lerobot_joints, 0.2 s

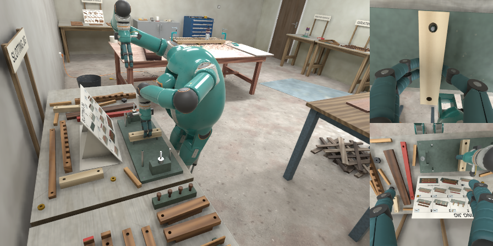R joints 113 34 -51 88 110 -115 -3, 372 5 400, 0 0 -100, 0 100 0, 126, tips 0 -75 146, 12 74 147, -12 74 147. L joints 79 68 -79 131 -98 80 -10, 329 194 76, 0 3 -100, -1 -100 -3, 31, tips 0 23 145, 12 -24 146, -12 -24 147. Torso joints 483. Base. Camera 602 1140 721, -40 -76 -51, -90 42 8
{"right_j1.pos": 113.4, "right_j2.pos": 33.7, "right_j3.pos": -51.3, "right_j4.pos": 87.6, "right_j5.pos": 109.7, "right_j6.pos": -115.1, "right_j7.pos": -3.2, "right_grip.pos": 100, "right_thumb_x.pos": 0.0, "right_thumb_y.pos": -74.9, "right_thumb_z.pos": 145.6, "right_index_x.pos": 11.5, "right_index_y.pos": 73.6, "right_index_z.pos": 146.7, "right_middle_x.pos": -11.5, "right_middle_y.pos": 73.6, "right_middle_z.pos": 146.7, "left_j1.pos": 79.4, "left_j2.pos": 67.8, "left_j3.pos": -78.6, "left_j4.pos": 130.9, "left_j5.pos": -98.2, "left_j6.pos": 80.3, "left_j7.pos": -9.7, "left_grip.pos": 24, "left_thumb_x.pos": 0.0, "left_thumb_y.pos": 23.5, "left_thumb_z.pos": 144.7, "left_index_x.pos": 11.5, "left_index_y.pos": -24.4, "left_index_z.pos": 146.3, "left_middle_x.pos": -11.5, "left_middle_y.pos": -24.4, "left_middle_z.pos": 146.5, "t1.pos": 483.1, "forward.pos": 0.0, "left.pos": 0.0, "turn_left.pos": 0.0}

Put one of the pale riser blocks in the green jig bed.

{"right_j1.pos": 113.3, "right_j2.pos": 33.7, "right_j3.pos": -51.3, "right_j4.pos": 87.6, "right_j5.pos": 109.7, "right_j6.pos": -115.1, "right_j7.pos": -3.3, "right_grip.pos": 100, "right_thumb_x.pos": 0.0, "right_thumb_y.pos": -74.9, "right_thumb_z.pos": 145.6, "right_index_x.pos": 11.5, "right_index_y.pos": 73.6, "right_index_z.pos": 146.8, "right_middle_x.pos": -11.5, "right_middle_y.pos": 73.6, "right_middle_z.pos": 146.8, "left_j1.pos": 78.3, "left_j2.pos": 67.2, "left_j3.pos": -79.1, "left_j4.pos": 130.4, "left_j5.pos": -99.7, "left_j6.pos": 79.7, "left_j7.pos": -9.6, "left_grip.pos": 13, "left_thumb_x.pos": 0.0, "left_thumb_y.pos": -7.6, "left_thumb_z.pos": 129.7, "left_index_x.pos": 11.5, "left_index_y.pos": 2.5, "left_index_z.pos": 135.5, "left_middle_x.pos": -11.5, "left_middle_y.pos": 3.5, "left_middle_z.pos": 135.5, "t1.pos": 483.2, "forward.pos": 0.0, "left.pos": 0.0, "turn_left.pos": 0.0}
